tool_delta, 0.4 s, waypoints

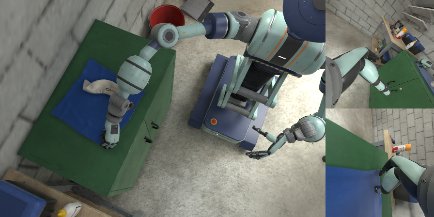R -263 1145 170, -62 76 -17, 24 -3 -97, 23, tips 12 21 124, 15 73 125, 6 43 74, -10 40 66. L 382 1132 165, -88 36 32, 26 -19 95, 96, tips 15 12 123, 21 -106 124, 4 -106 125, -13 -107 122. Camera 2058, -1 96 27, 100 1 0

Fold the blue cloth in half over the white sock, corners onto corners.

R506499507500501500501t506499501i500500500m500501500r500500500 L500499501
